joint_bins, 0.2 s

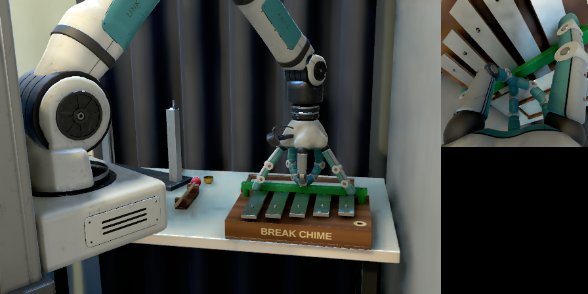R joints 2 35 100 -2 47 -33, 598 -20 72, -3 -3 -100, 83 55 -4, 0, tips 0 -3 131, 99 -32 140, 7 4 130, -6 5 131, -101 -33 140. Torso joints 628. Base. Camera -286 -704 448, 66 71 -25, 73 -69 -2

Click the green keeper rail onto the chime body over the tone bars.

128 123 128 128 133 128 0 128 121 133 131 127 126 132 133 133 124 133 133 126 128 126 128 128 128 128
